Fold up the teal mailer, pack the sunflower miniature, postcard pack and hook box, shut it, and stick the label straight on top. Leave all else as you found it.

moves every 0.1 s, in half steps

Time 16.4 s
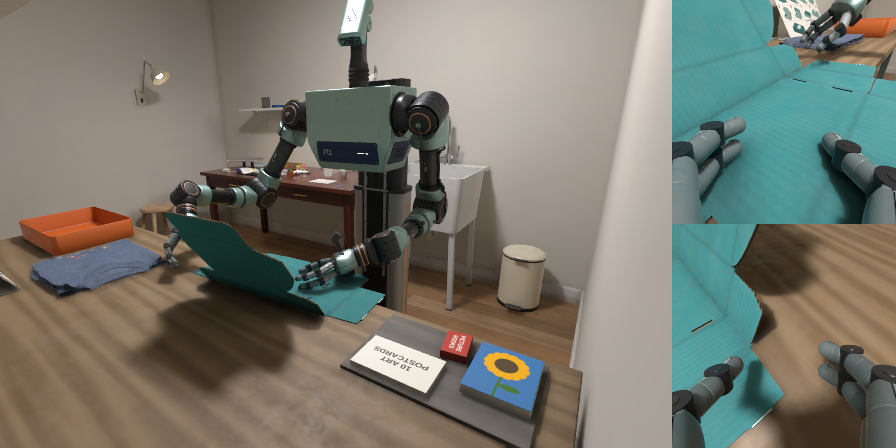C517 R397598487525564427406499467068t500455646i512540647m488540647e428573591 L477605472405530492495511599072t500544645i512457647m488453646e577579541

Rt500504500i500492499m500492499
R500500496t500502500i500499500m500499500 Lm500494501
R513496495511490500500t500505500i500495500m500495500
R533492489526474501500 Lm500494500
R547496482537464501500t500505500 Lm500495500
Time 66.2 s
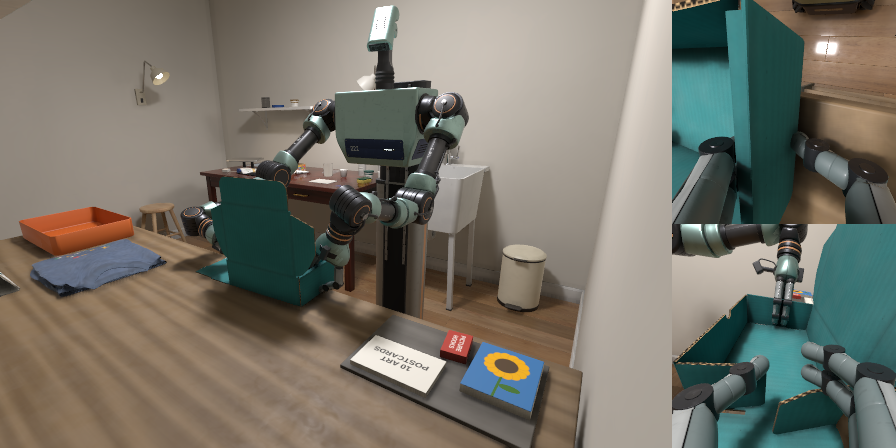C517 R438590485581520444448479417029t500478645i512524646m488523647e445553570 L487603454465591523576542450003t500513642i512493646m488493646e555566502

hold
hold
R515506496
R527504488 Lt500480490i500524485m500524485
R534492482
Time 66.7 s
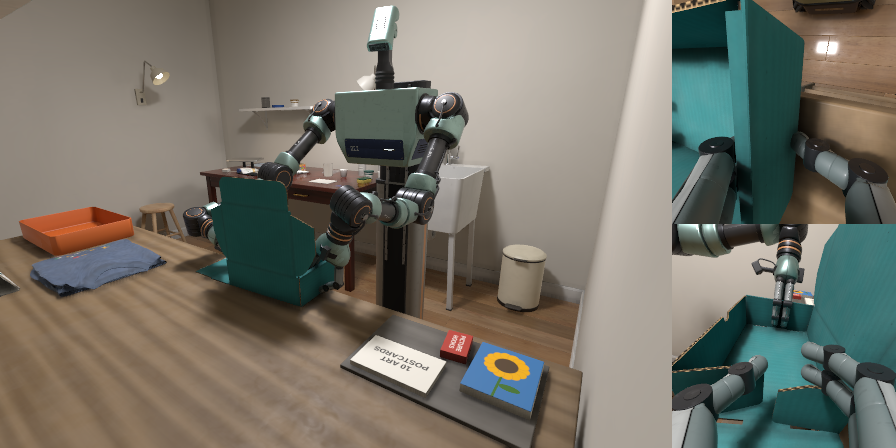C517 R441590483581520444448480417031t500476645i512524646m488524647e447555570 L487603454465591523576542450003t500514642i512493646m488493646e555566502

R538478479
R549466474503500499500
R560464468503500497500t500495500i500505500m500504500
R574472461505498498500t500487500i500513501m500513500
R582480453507498499500t500479500i500521500m500521500
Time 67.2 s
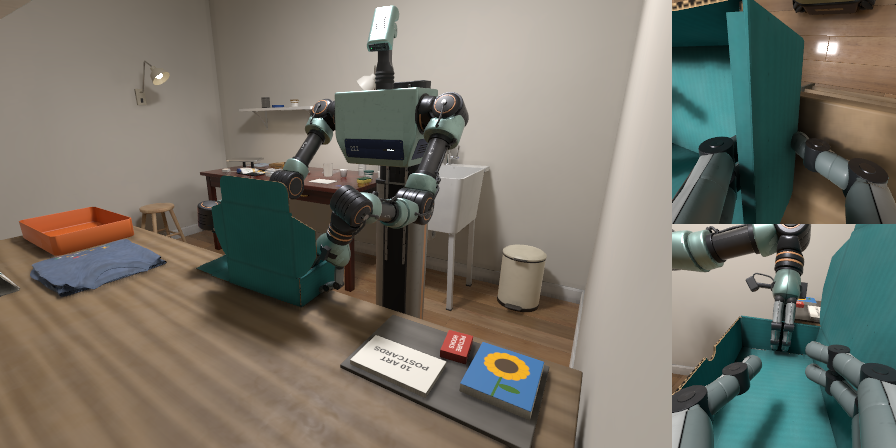C517 R457583473581521446448484416046t500468645i512531647m488530647e457561569 L487603454465591523576542450003t500514642i512493646m488493646e555566502

R585486450507500499500t500478500i500523500m500523500 L502498501
R586486448507500499500t500484500i500516500 Lt500480491i500524485m500524485
R583488451507500499500
R580490452504498500500
R568506460503498499500
